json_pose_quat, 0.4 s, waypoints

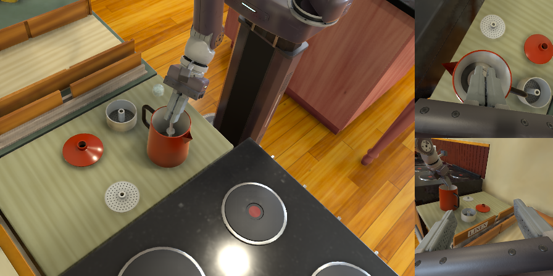R 233 -351 283, 71 70 -7, 68 -66 33, 94. L 405 99 164, 54 16 -82, 28 -96 0, 7. Base. Camera 835 505 930, -48 -32 -81, -71 69 15
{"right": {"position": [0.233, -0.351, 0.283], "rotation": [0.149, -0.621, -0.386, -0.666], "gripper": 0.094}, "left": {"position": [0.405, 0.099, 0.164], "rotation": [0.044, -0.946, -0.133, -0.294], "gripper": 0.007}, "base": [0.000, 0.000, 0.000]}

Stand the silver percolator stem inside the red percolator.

{"right": {"rotation": [0.148, -0.621, -0.386, -0.666]}, "left": {"position": [0.407, 0.098, 0.160], "gripper": 0.000}}
